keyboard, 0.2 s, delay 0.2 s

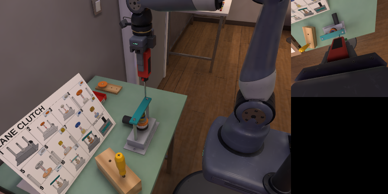R -17 384 654, 1 100 -1, 38 1 93, 42. Base. Camera 1533, -2 64 77, 100 3 0

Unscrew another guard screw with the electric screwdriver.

> d1 f3 w1 x10
